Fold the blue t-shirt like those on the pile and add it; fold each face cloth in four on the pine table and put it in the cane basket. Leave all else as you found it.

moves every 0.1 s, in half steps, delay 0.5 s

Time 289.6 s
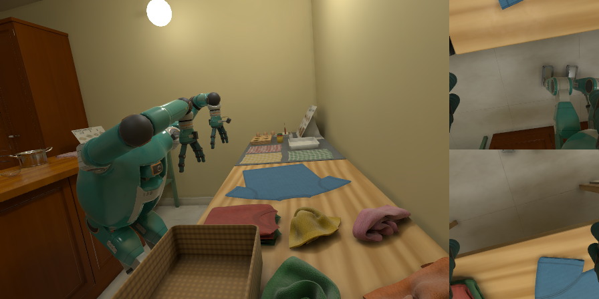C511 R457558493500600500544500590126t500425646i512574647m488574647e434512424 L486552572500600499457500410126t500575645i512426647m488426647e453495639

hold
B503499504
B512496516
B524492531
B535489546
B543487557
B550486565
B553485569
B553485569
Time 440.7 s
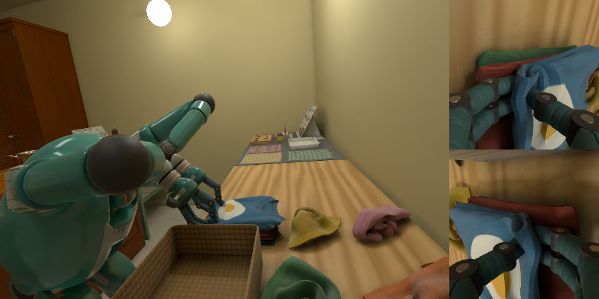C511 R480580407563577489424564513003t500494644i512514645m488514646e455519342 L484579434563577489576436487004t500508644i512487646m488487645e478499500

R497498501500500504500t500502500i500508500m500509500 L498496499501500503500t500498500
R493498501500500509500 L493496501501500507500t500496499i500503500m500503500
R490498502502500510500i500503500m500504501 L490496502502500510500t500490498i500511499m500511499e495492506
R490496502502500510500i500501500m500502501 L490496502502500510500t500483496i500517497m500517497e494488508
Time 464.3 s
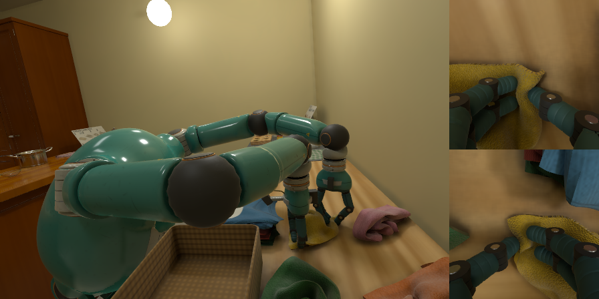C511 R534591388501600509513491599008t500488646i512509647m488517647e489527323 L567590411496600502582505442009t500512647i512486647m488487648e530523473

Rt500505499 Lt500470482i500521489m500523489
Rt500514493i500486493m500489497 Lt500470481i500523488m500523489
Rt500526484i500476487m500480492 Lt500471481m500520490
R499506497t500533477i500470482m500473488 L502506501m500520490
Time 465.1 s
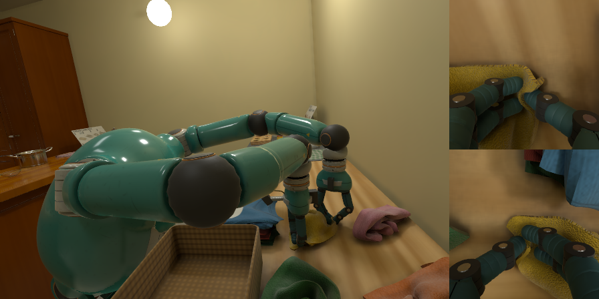C511 R534591388501600509513491599000t500497645i512503648m488514646e489527323 L567590411496600502582505442000t500508645i512491646m488492645e530523473

hold
R501508498
hold
R499506497 L502508501
hold
L502506501
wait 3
R501508498
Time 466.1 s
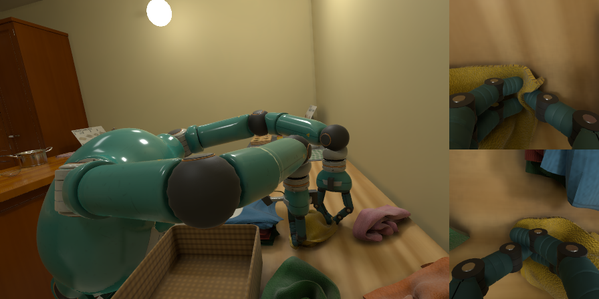C511 R534591388501600509513491599000t500502642i512494644m488513645e489527323 L567590411496600502582505442000t500508645i512491646m488492645e530523473

hold
hold
hold
R499506497
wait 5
R500500500500500500500
hold
hold
R501504498
R500500500500500500500
hold
hold
hold
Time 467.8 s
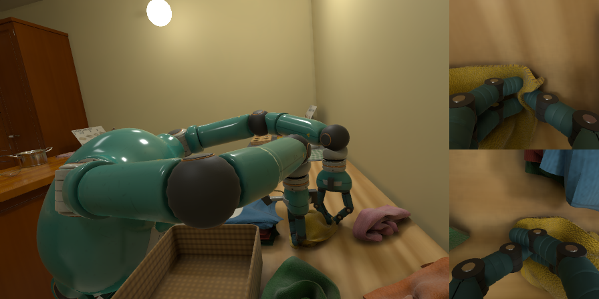C511 R534591388502600509513491599000t500502642i512494644m488513645e489527323 L567590411496600502582505442000t500508645i512491646m488492645e530523473

Rt500521485i500484489m500479490
Rt500508493i500497496m500489494
Rt500483502i500520502m500506500
Rt500469504i500533503m500517501
Rt500467505i500530504m500520502
Rt500470504m500519501
R502502501t500489501i500517501m500513501
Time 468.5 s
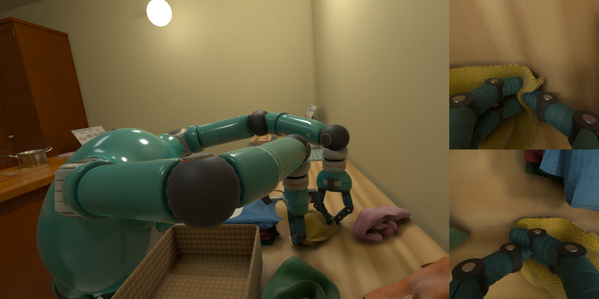C511 R534591388502600509513491599000t500502642i512494643m488513645e489527323 L567590411496600502582505442000t500508645i512491646m488492645e530523473

Ri500513500m500509500
Rt500501500i500511500
Rm500502500
Rm500499501
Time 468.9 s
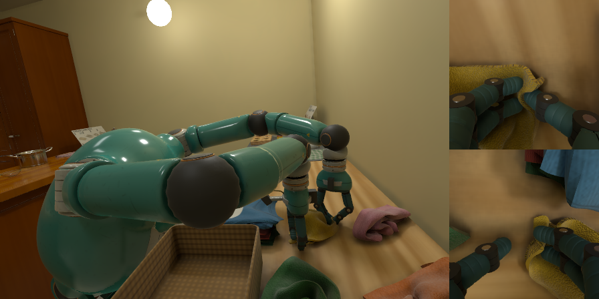C511 R534591388502600509513491599042t500468646i512524646m488531646e489527323 L567590411496600502582505442000t500508645i512491646m488492645e530523473

Ri500501500m500497501
Ri500499500m500496500
R501504498499500502500m500495500
R499506497499502502500i500498500m500495500
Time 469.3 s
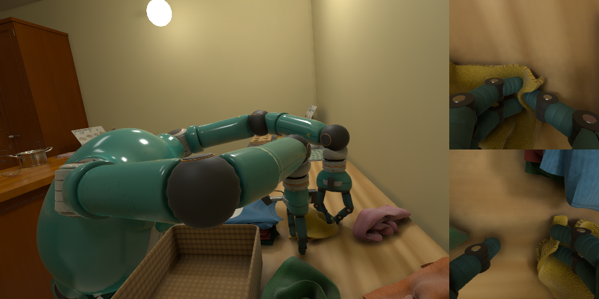C511 R534591388502600509513491599051t500468646i512535646m488538646e489527323 L567590411496600502582505442000t500508645i512491646m488492645e530523473

R499504497i500497500m500495500
R501500498m500494500
R501498498i500497501
R501496498m500495500
R501496498i500498500m500496499
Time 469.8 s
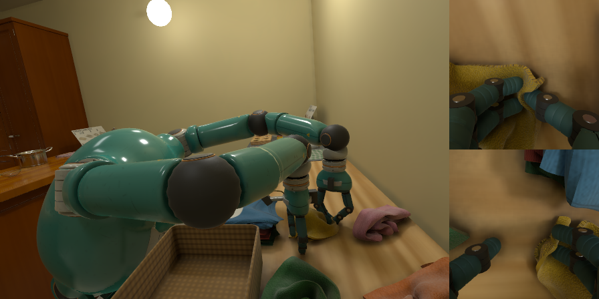C511 R534591388501600509514491599049t500468646i512534646m488534647e489528323 L567590411496600502582505442000t500508645i512491646m488492645e530523473

hold
R502496501
R502494501
R500496500i500501500m500501500
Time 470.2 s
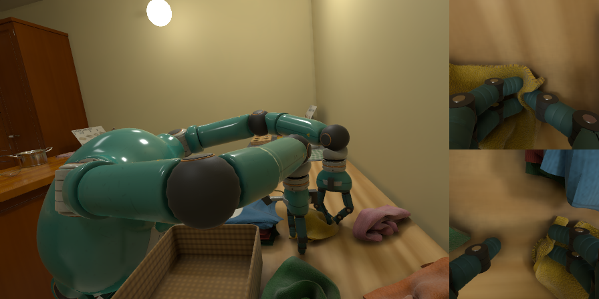C511 R534590388501600509514491599046t500468646i512531647m488531647e489527323 L567590411496600502582505442000t500508645i512491646m488492645e530523473

R501498498m500502500
R501498498
hold
hold
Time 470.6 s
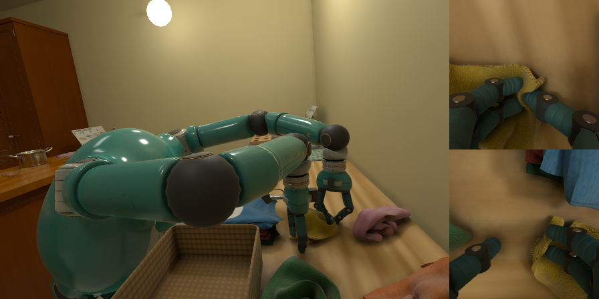C511 R534589388501600509514491599044t500468646i512530646m488528646e489527323 L567590411496600502582505442000t500508645i512491646m488492645e530523473

R502498501t500501500i500499500
R502490501t500503499i500498500m500498500
R500480500t500510498i500493499m500493499
R500474500t500504500i500497500m500498500
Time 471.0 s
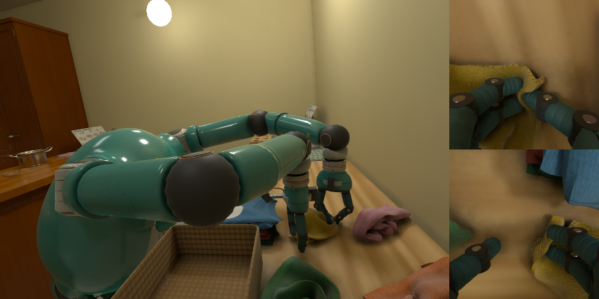C511 R534589387501600509514491599045t500468646i512530647m488530646e489527323 L567590411496600502581505442000t500508645i512491646m488492645e530523473

R501472503t500510498i500492499m500493499
R503478508499500502500t500496501i500502501m500502501
R504484515
R505488522
R505492522i500502500
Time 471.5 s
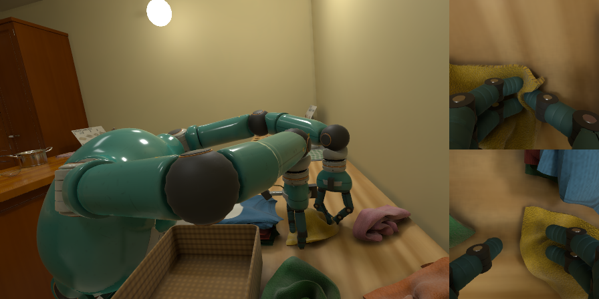C511 R534586387501600509514491599036t500473644i512527646m488526646e489525323 L567590411496600502581505442000t500508645i512491646m488492645e530523473

R504498515
hold
hold
hold
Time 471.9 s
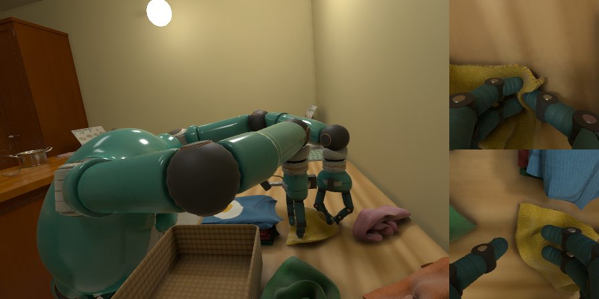C511 R535581390501600509514491599037t500472645i512527647m488527647e490523326 L567590411496600502581505442000t500508645i512491645m488492645e530523473

R500508509494500499500
R502514516489500500500
R503520517488500501500
R502526510490500502500
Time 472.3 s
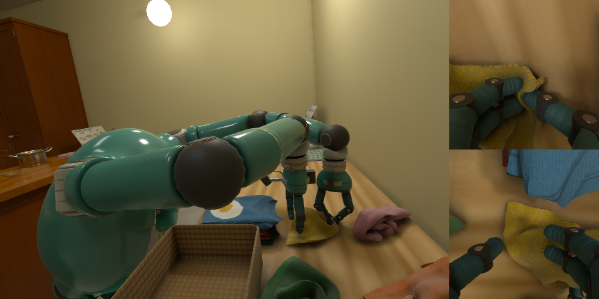C511 R535581392501600509514491599040t500471645i512528647m488528647e491523327 L567590411496600502581505442000t500508645i512491645m488492644e530523473

R502526505494500499500e506502511
R502524501
R500514500
hold
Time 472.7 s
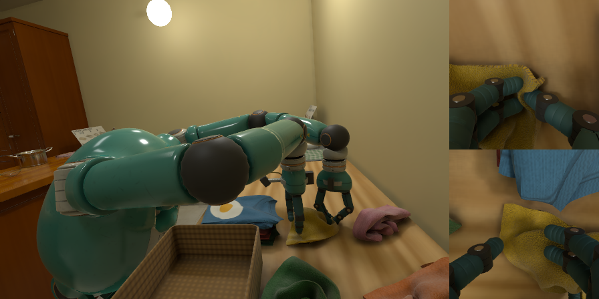C511 R535583395500600502514498599040t500471645i512528647m488528647e494523332 L567590411496600502581505442000t500508645i512491645m488492644e530523473

Rm500501500
hold
hold
R503504499
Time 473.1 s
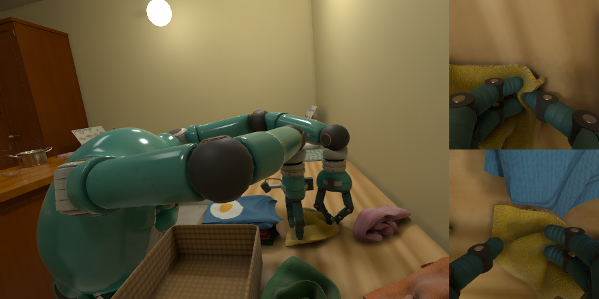C511 R535588395501600500514500599040t500471645i512528647m488527647e495524333 L567590411496600502581505442000t500508645i512491645m488492644e530523473

R502506501m500502500
R500506500
R500506500
R501506498m500502501
R500506500
R500506500
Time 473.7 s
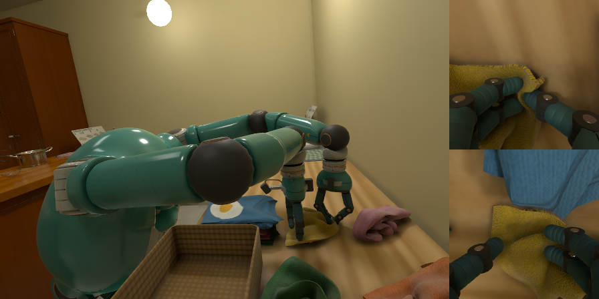C511 R535588396501600500514500599040t500471645i512528647m488527646e495524333 L567590411496600502581505442000t500508645i512491645m488492644e530523473

hold
R503508499
hold
R500506500
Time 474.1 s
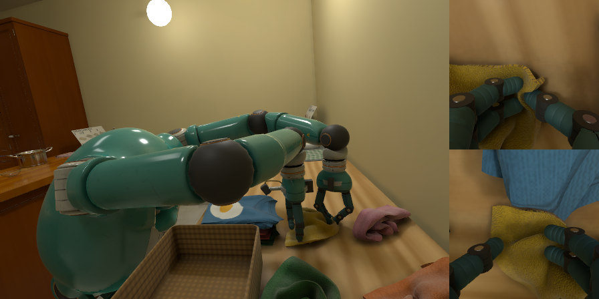C511 R535589395501600500514500599040t500471645i512528647m488528646e495525333 L567590411496600502581505442000t500508645i512491645m488492644e530523473

R500506500
R501508498
Rm500502502
hold
R500508500
hold
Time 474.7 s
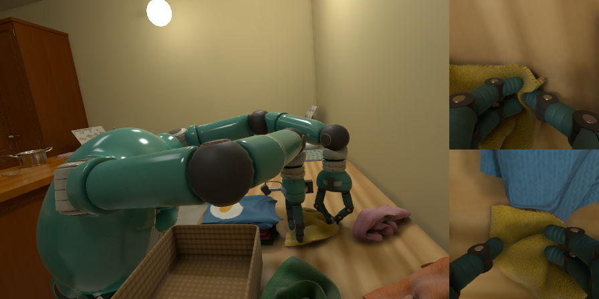C511 R536589395501600500514500599040t500471645i512528647m488528646e495525333 L567590411496600502581505442000t500508645i512491645m488492644e530523473

hold
hold
Rm500503501
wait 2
Rt500505500i500495500m500495500
hold
Rt500505500i500495500m500495500
R501508498t500505500i500495500m500495500
Rt500505500i500495500m500495500
R501508498t500505500i500495500m500495500
R501508498499502502500t500505500i500495500m500495500
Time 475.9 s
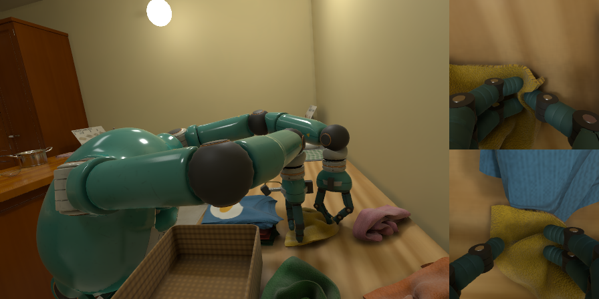C511 R535589396501600500514499599033t500474645i512525647m488525647e495525333 L567590411496600502582505442000t500508645i512491645m488492644e530523473

Rt500505500i500495500m500495500
Rt500505500i500495500m500495500
R503508499t500505500i500495500m500495500
Rt500505500i500494500m500495500
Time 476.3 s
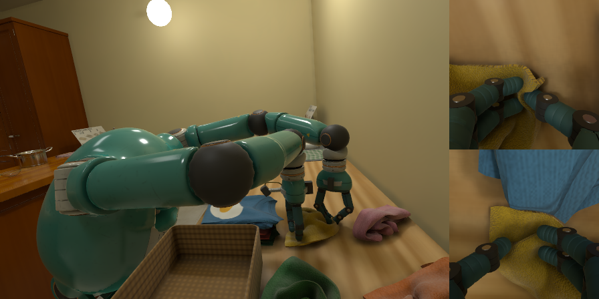C511 R535590396501600500514500599023t500480645i512519647m488521646e495525333 L567590411496600502581505442000t500508645i512491645m488492644e530523473

R502508496t500505500i500494500m500495500
Rt500505500i500494500m500495500
Rt500505500i500494500m500495500
R501508498t500505500i500494500m500499500
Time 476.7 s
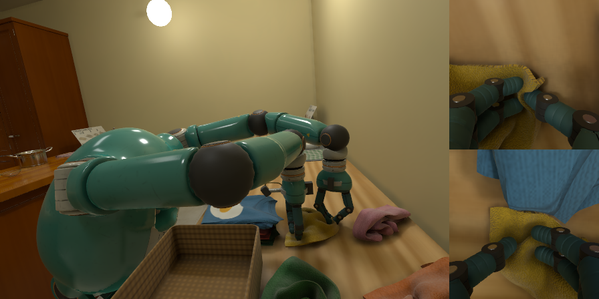C511 R535590396501600500514499599013t500485645i512514647m488517647e495526333 L567590411496600502581505442000t500508645i512491645m488492644e530523473

Rt500506500i500494500
Rt500506499i500494499
Ri500498499
Rt500513493i500490495m500488496
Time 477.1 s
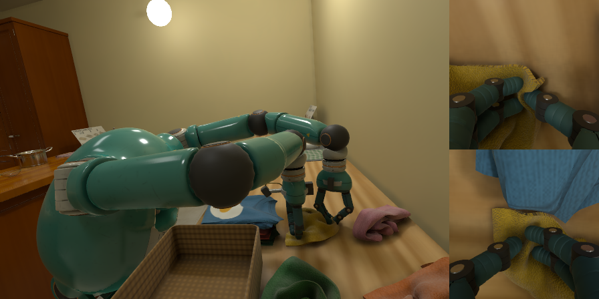C511 R536590396501600501514499599003t500490646i512507647m488515647e495526333 L567590411496600502581505442000t500508645i512491645m488492644e530523473

Rt500524485i500481489m500479491
Rt500530478i500475485m500472487
Rt500529480
R501508498i500479487m500474488
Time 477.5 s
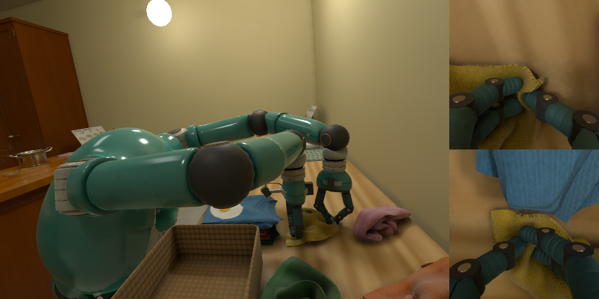C511 R536590396501600500514499599000t500494646i512503647m488516647e495526333 L567590411496600502581505442000t500508645i512491645m488492644e530523473

hold
hold
R499510497
hold
R501508498
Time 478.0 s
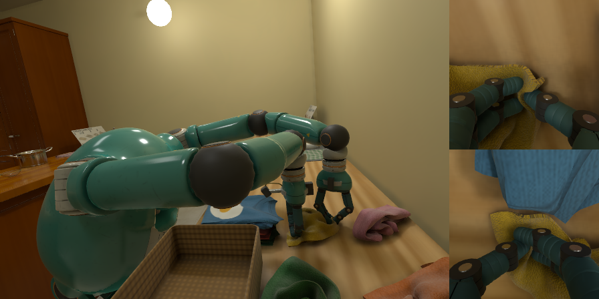C511 R536590396501600501514499599000t500497644i512498645m488514646e495526333 L567590411496600502581505442000t500508645i512491645m488492644e530523473

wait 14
R501502498 L500500500
R501494498 L500492500
R501486498 L502484501
R501478498 L502476501
R500472500 L500472500
R500472500 L498472499
R500472500 L500472500
